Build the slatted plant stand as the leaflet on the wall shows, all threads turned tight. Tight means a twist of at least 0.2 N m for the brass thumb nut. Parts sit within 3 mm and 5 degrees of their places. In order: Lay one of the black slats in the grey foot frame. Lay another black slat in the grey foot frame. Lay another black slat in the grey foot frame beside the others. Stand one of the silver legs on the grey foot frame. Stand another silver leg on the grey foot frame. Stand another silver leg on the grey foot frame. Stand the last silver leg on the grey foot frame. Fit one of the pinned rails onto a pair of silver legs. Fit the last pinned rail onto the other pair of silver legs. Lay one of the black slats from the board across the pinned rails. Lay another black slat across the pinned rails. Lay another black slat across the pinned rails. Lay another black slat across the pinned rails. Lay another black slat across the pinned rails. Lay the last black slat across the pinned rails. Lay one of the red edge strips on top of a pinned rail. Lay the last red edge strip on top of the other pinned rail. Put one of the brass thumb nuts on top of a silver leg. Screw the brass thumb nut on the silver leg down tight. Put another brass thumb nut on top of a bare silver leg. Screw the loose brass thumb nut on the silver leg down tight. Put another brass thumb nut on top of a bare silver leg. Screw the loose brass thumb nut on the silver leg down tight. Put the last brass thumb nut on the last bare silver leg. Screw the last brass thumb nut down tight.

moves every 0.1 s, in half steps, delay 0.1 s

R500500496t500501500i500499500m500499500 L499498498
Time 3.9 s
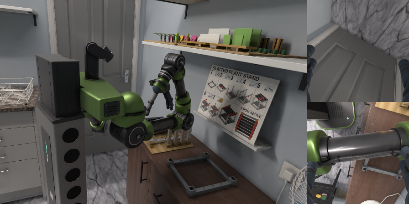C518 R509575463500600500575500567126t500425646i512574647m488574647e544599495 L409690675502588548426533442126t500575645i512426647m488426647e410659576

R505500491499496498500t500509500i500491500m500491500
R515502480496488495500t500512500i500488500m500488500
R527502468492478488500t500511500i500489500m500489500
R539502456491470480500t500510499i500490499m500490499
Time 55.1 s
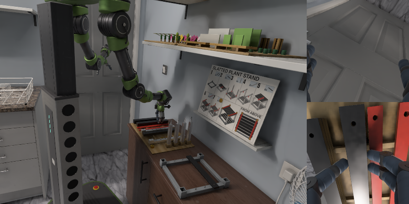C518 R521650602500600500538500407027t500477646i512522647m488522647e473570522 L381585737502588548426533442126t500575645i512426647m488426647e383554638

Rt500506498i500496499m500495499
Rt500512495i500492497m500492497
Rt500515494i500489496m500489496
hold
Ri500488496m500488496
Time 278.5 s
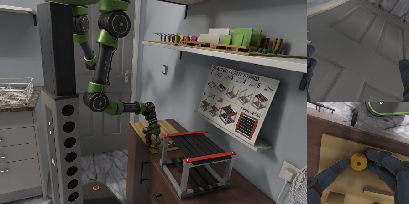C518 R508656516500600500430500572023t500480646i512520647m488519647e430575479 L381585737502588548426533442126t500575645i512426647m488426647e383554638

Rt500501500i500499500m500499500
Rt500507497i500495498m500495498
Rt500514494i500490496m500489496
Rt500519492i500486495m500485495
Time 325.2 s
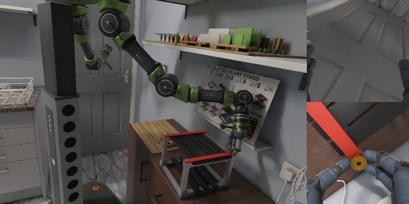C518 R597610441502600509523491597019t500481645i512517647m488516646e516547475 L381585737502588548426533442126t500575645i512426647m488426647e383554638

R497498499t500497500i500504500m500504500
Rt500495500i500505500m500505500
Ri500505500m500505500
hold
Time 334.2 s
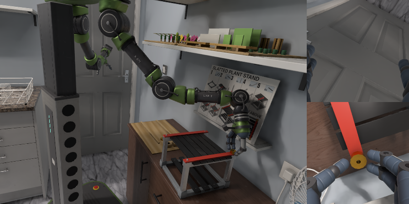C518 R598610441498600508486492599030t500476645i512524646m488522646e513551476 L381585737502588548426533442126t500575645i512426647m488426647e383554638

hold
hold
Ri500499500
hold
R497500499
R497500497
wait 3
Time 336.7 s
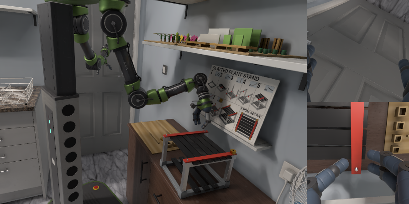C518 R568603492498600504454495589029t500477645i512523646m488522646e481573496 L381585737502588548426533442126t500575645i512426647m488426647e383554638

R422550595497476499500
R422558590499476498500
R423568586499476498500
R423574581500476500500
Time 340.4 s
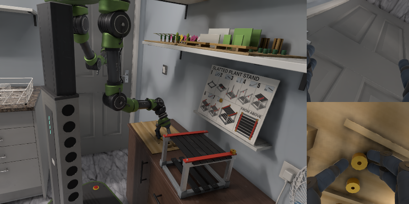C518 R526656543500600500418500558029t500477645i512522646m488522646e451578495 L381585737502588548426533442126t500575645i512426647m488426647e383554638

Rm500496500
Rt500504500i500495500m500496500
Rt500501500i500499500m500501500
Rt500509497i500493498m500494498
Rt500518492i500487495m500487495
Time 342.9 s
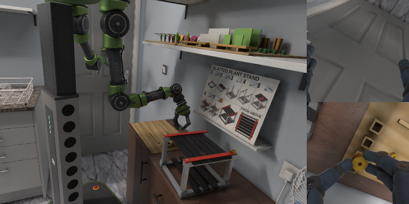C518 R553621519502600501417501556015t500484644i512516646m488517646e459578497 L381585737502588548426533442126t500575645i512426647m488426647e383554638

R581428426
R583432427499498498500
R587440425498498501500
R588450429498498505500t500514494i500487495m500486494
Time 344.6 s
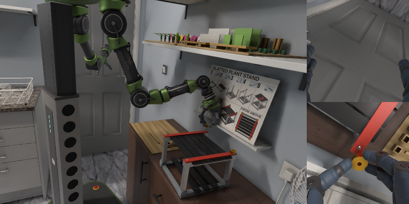C518 R581604495499600500415499553016t500483644i512516646m488517646e483572496 L381585737502588548426533442126t500575645i512426647m488426647e383554638

R490520483
R493518490
R498516495
hold
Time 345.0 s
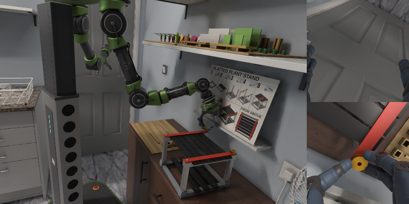C518 R579608493498600501416498553016t500483644i512516646m488517646e482572495 L381585737502588548426533442126t500575645i512426647m488426647e383554638

R499504498
hold
hold
R497500497502544499500
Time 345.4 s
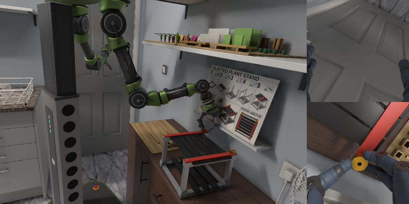C518 R579609493498600501416498553016t500483644i512516646m488517646e482572495 L381585737502588548426533442126t500575645i512426647m488426647e383554638

R497500497502590499500
R497500497500624500500
R497498499500636500500i500491497
R497498499498638501500
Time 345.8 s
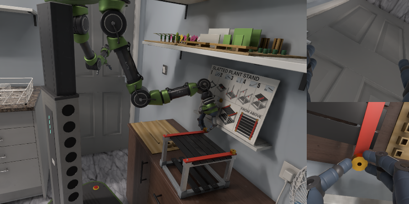C518 R579609493499600503443497582016t500483644i512516646m488517646e485571497 L381585737502588548426533442126t500575645i512426647m488426647e383554638

R497498499498630501500t500509497i500492497m500491497
R498498496498592501500t500503499i500497499m500497499
Rt500499500i500501500m500501500
R498498496500516500500t500498500i500502500m500502500
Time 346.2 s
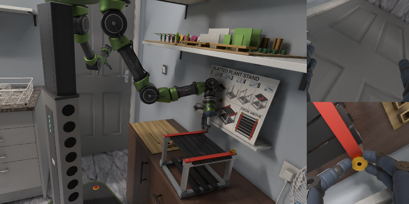C518 R579609493501600502514498599017t500483645i512516646m488517646e496566499 L381585737502588548426533442126t500575645i512426647m488426647e383554638

Rt500497500i500503500m500503500
Rt500496500i500504500m500504500
Ri500504500
Rm500502500
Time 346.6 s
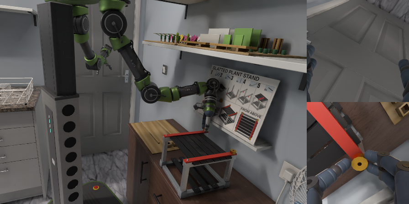C518 R579609493501600502521498598025t500479645i512520646m488521646e497565499 L381585737502588548426533442126t500575645i512426647m488426647e383554638

Rt500498500i500503500
R499500498503500501500t500498500
R501502497504494500500m500501501
R501502497509456500500t500498501
R502502499511412499500
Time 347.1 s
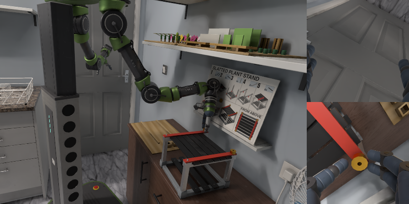C518 R579609493500600504519496598030t500476645i512523646m488523646e496565498 L381585737502588548426533442126t500575645i512426647m488426647e383554638

R501500497509380500500
R502498499504368500500t500504500i500497501m500496500
R502498499502364499500t500506500i500496501m500495500
R502498499501370497500i500496500m500495500
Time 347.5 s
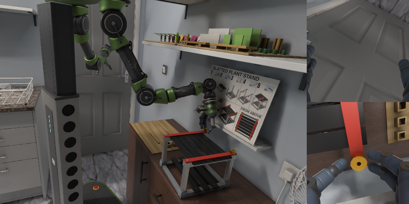C518 R579610493496600508462491592031t500475646i512523646m488523647e490569497 L381585737502588548426533442126t500575645i512426647m488426647e383554638

R501498497500408496500t500501500i500499500m500499500
R500498496499458498500t500506498i500494499m500495499
R498498496499528498500t500512496i500490497m500491497
R497500497500584500500t500514494i500488496m500488496
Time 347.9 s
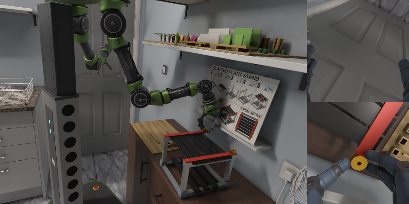C518 R580609493493600505417492555022t500480645i512519647m488519647e484571495 L381585737502588548426533442126t500575645i512426647m488426647e383554638

R497500497500620500500t500510496i500492497m500492497
R497498497500632500500t500508497i500493498
R497498497500636500500m500493498
R497498497498630501500t500506499i500495499m500495499
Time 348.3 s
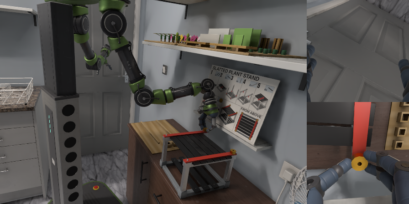C518 R579610493497600508461491592017t500483644i512517646m488517646e489569497 L381585737502588548426533442126t500575645i512426647m488426647e383554638

R498498496498594501500t500502500i500498500m500498500
R498498496498550501500t500499500i500501500m500501500
Rt500498500i500502500m500502500
R499500498501496502500t500497499i500503499m500503499
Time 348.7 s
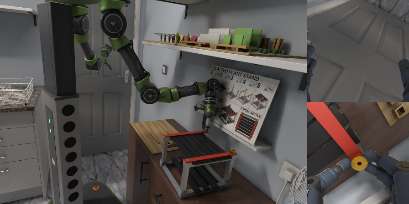C518 R579609493502600508519492598019t500482645i512518647m488518647e496565497 L381585737502588548426533442126t500575645i512426647m488426647e383554638

R499500498500456500500t500496500i500504500m500504500
R502500499500412500500i500504500m500503500
R502500499500380500500t500498500m500503500
R502498499500368500500t500503501i500496500m500496500
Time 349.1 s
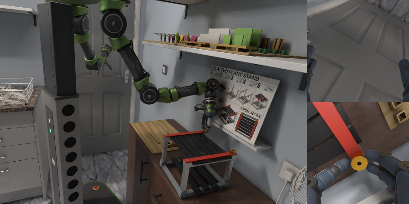C518 R579610493499600508490492599027t500478645i512522646m488522646e492568497 L381585737502588548426533442126t500575645i512426647m488426647e383554638

R499498498502364499500
R499498498501372497500
R501498497499408498500t500503499
R501498497499458498500t500508497i500494498m500495498
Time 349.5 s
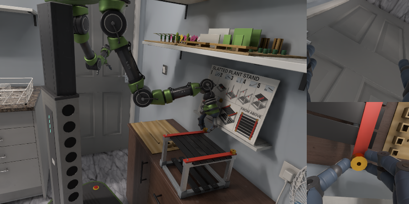C518 R579609493493600507429491570021t500480646i512519646m488518646e486570496 L381585737502588548426533442126t500575645i512426647m488426647e383554638

R498500496499528498500t500510496i500493498m500493498
R497500497500584500500t500506498i500494498m500495498
R497498497500620500500m500495498
R497498497500632500500m500495499
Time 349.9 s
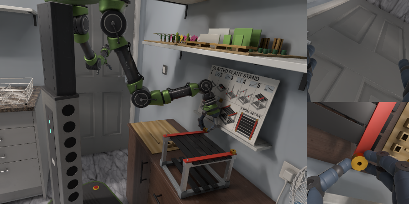C518 R579610493494600507436491576017t500483644i512517646m488517646e488570496 L381585737502588548426533442126t500575645i512426647m488426647e383554638

R497498497500636500500
R497498497498630501500t500505499i500496499m500496499
R498498496498592501500t500502500i500499500m500499500
R498498496498550501500t500499500i500501500m500501500
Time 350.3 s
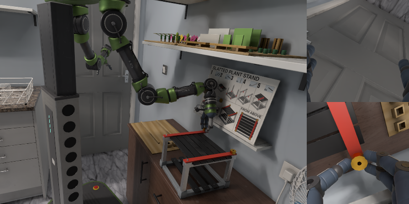C518 R579609493501600509508491599018t500482645i512517646m488517646e496566497 L381585737502588548426533442126t500575645i512426647m488426647e383554638

Rt500498500i500502500m500502500
Rt500497500i500503500m500503500
R499500498t500496500i500504500m500504500
hold
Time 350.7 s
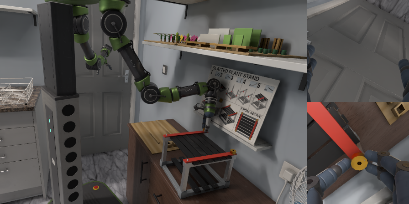C518 R579609493502600508521492597023t500480645i512520646m488519646e497565497 L381585737502588548426533442126t500575645i512426647m488426647e383554638

Rt500497500i500503500
Rt500498500m500502500
R499500498500476500500t500498500
R499500498500432500500i500501500
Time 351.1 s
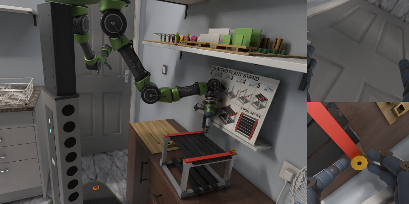C518 R579610493501600508521492597030t500476645i512523646m488523647e497565497 L381585737502588548426533442126t500575645i512426647m488426647e383554638

R500500500500394500500m500501500
R500498500500372500500
R500498500501366497500t500504500i500495500m500495500
R499498498501364497500m500495500
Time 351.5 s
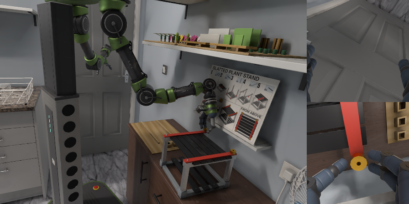C518 R579610493496600508462491592031t500475645i512524647m488524647e491568497 L381585737502588548426533442126t500575645i512426647m488426647e383554638

R501498497499388498500t500504500m500495500
R501498497499430498500t500504500i500496500m500496500
R501500497499494498500t500505499i500496499m500495499
R498500496500558500500t500502500i500498500m500499500
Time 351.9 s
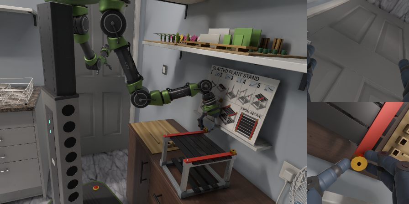C518 R579610493493600505418492556020t500481645i512518646m488518647e484571495 L381585737502588548426533442126t500575645i512426647m488426647e383554638

R497500497500604500500t500503499i500497499m500497499
R497500497500628500500t500508497i500494498m500493497
R497500497500636500500t500511496i500492497m500490497
R496498495500636500500t500509497i500493498m500492498
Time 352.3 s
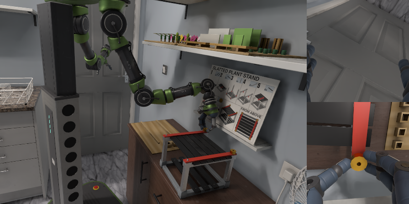C518 R579610493497600508461491592018t500482645i512517646m488517646e488569497 L381585737502588548426533442126t500575645i512426647m488426647e383554638

R496498495498612501500t500504499i500497499m500496499
R498498496498570501500t500499500i500501500m500501500
R499498498498532501500t500498500i500502500m500502500
R499498498t500497500i500503500m500503500
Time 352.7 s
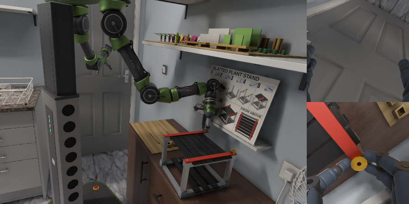C518 R579610493502600508519492598019t500481645i512517646m488518646e496566497 L381585737502588548426533442126t500575645i512426647m488426647e383554638

R499500498500478500500t500496500i500504500m500504500
R501500497500432500500t500496500
R502500499500394500500i500504500m500504500
R502498499500372500500
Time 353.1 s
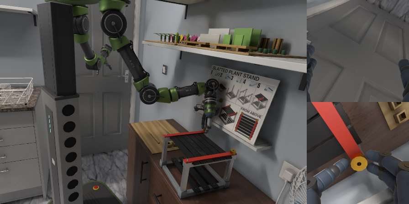C518 R579610493500600508500492600027t500477645i512521646m488521647e495566497 L381585737502588548426533442126t500575645i512426647m488426647e383554638

R500498500500366500500t500503501i500496501m500495500
R499498498499364498500i500496501m500495500
R501498497501388497500i500496500
R501498497501430497500t500502499i500498499
